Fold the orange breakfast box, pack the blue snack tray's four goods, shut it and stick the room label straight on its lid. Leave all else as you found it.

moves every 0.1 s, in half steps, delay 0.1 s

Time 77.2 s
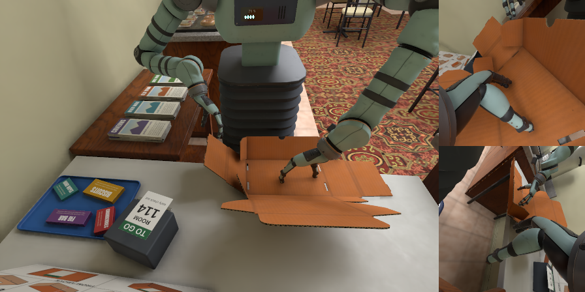C541 R485618407481595477578501437081t521495605i518589604m504591605e423579482 L552634364497600500600503508080t513510602i518411604m504411605e606527380

Rt493496499
R509494494503498499500t495504501i500496501m500495501 Lt499495500
R529484480505490499500t498511501i500490501m500490500 Lm501507502
R548476468508486498500t500513501i500489500m500488500
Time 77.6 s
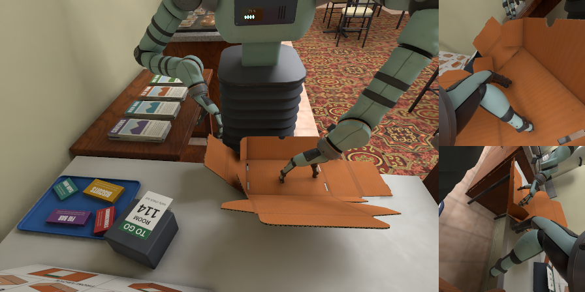C541 R486618407482596478579501439081t513492604i518584606m504588605e424580477 L552634364497600499600503508080t513510602i518411604m504410605e606527380

R553472462511484497500t500511500m500489500
R553472462513484498500t500509499i500493499m500488500 Lt499496501
R552472464511484497500t500511500i500489500m500488500 Lm500508502
R552474461511484497500t500513500i500488500m500488500
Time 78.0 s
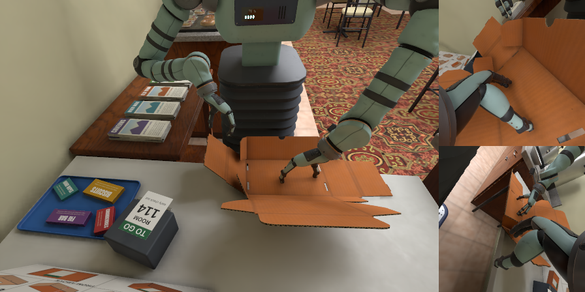C541 R498612399485598484586505449054t513506604i518573605m504572605e428584457 L552634364497600500600503508080t513510602i518411604m504410605e606527380

R547476454511484497500t500512500i500488500m500488500 Lm500508502
R539482447511482497500t500503500i500499500m500499500
R527490439514480497500t500498500i500499500m500499500e522484422
R516496435514478497500t500502500i500497500m500497500e521482431
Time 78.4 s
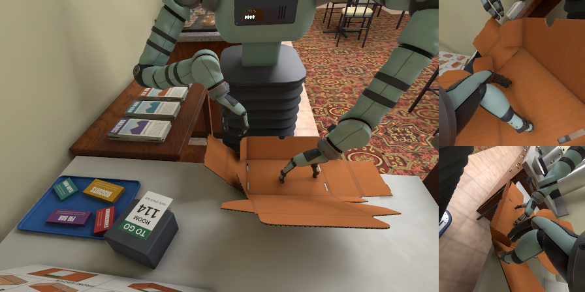C541 R507608389488599490592507462033t513517605i518562606m504563605e434582438 L552634364497600500600503507080t513510602i518411604m504410605e606527380

R508500432512480496500t500507499i500493499m500496499
R505504430512482496500t500501500i500499500m500499500
R500506430512482496500t500502500i500498500m500499500
R500506430511482497500t500508498i500494499m500497499
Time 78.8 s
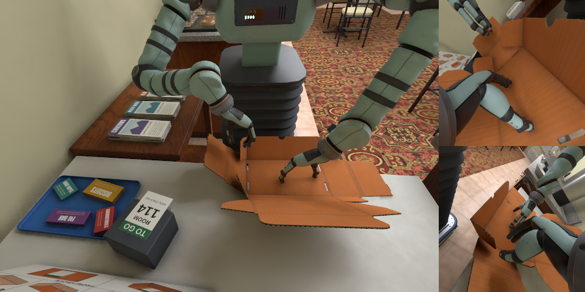C541 R509609374492600499597508477028t513519604i518559605m504560605e439577424 L552634364497600500600503507080t513510602i518411604m504410605e606527380

R501506433511482497500t500501500i500499500m500499500
R501506433511482497500i500502500
R502508431511482497500
R503506441510484499500
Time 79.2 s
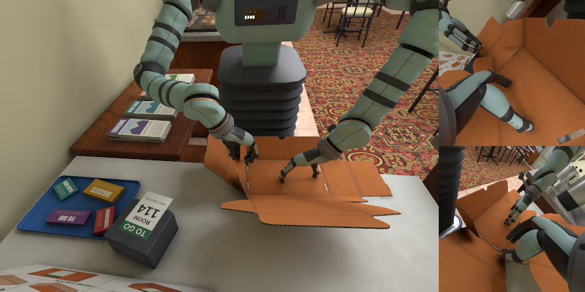C541 R509611359494599508599507492024t513521604i518558605m504559605e448570411 L552634364497600500600503507080t513510602i518411604m504410605e606527380

R501502468
R501500491500498500500
Lt498496501m499508502
hold
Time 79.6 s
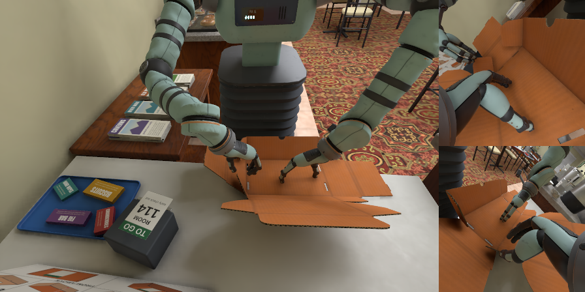C541 R509612353494599511600506498026t513520604i518559605m504559605e452568408 L552634364497600500600503507080t513510602i518411604m504410605e606527380

hold
hold
hold
hold
Lm500507502
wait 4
R498516499
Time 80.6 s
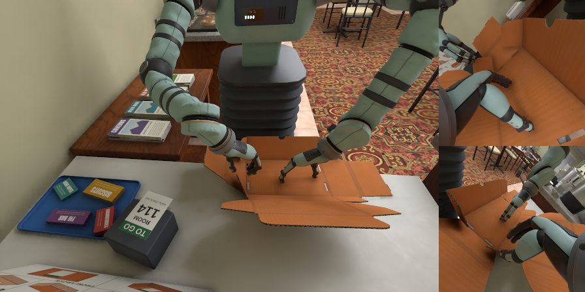C541 R509612353494599511600506498026t513520604i518559605m504559605e452568408 L552634364497600500600503507080t513510602i518411604m503410605e606527380

R497532498502500501500
R497536501
R498534503
R498534503500500500500
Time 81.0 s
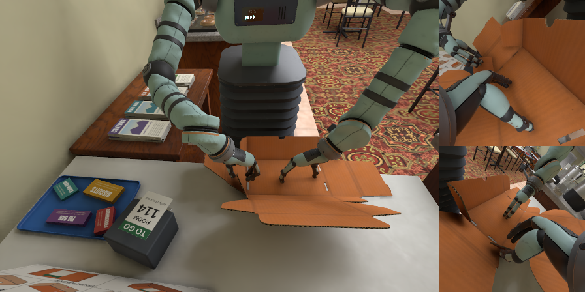C541 R508620353494599512600507498026t513520604i518559605m504559605e454571409 L552634364497600500600503507080t513510603i518411604m503410605e606527380

R498532503
R499520502
Lm500507502
hold
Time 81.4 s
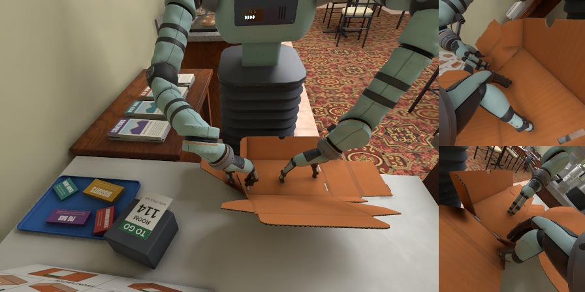C541 R508624354494599512600507498026t513520604i518559605m504559605e455572410 L552634364497600500600503507080t513510603i518411604m503410605e606527380

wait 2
Rt501508500i500495500m500508500
Rt501511500i501492499m500510502
Rt501511499i501492499m500511502
Rt501513498i500492498m500511501
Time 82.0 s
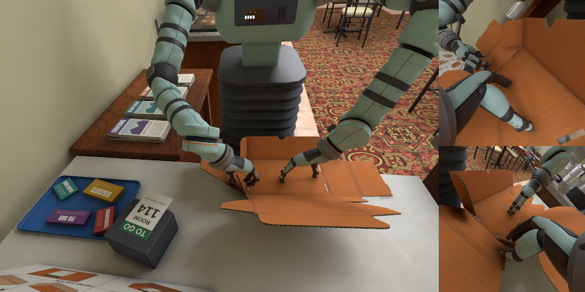C541 R508624354494599512600507498020t514528605i518553605m504567606e455572410 L552634364497600500600503507080t513510603i518411604m503410605e606527380

Rt501510498i499492498m500512501
Ri499492498m500512500
Rt501507498i499492498m500511499
Rt501511496i499492497m500509498
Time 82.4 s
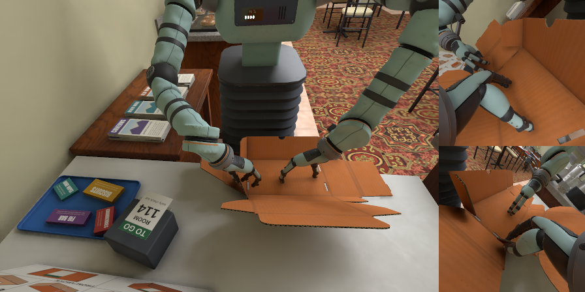C541 R508624354494599512600507498016t514535604i518547604m503581607e455572410 L552634364497600500600503507080t513510603i518411604m503410605e606527380

Rt501513495i499490496m500507498
Rt501514495
Rt501514494
Lm500506502
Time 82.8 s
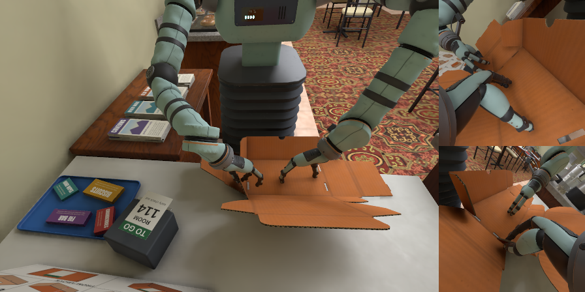C541 R508624354494599512600506498019t513537604i518547604m503589605e455572410 L552634364497600500600503507080t513510603i518411604m503410605e606527380

hold
hold
R509502508493502503500
R521506520480504506500e489528533
R524510526473504509500
